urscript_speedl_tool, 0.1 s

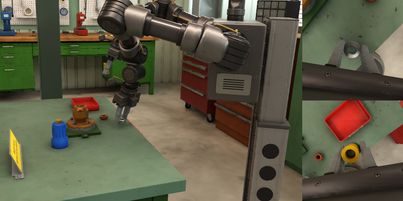R -204 318 1640, -39 92 2, 6 0 100, 31. L -109 460 1375, -25 95 19, 62 0 78, 34. Base. Camera 499, 1 27 96, 100 -3 0

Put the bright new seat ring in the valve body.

speedl(in_tool([0.000, 0.000, 0.000, 0.00, 0.00, 0.00]), a=5) # right
rq_move(254) # right
speedl(in_tool([0.109, -0.098, -0.138, 0.03, -0.01, -0.12]), a=5) # left
rq_move(254) # left
set_base([0.000, 0.000, 0.00])
